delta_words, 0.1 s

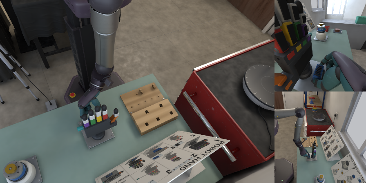R -110 796 354, 25 81 -54, -87 -5 -48, 25, tips 15 20 124, 15 73 125, 6 45 63, -10 43 56, -22 42 51. Base. Camera 839, 9 84 54, 99 -11 0

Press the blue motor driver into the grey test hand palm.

R left 1 up 1 near 1 tipaway 2 cw 1 tipleft 1 close 15t501515497i502484496m500500500r500500500l500500500
